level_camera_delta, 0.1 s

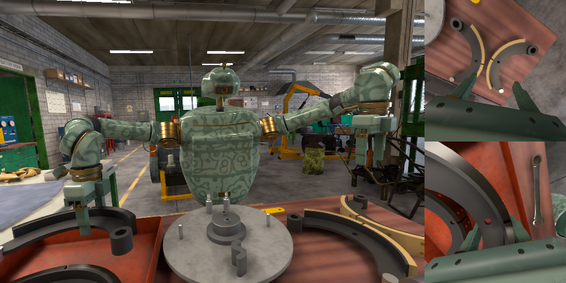R -316 262 467, -1 100 1, 0 -1 100, 57. L 433 138 529, 0 100 1, 90 -1 44, 78. Base. Camera 358, -1 14 99, 100 4 0

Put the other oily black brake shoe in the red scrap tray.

R500514501497500501490 L501500501500500500500 B500500500
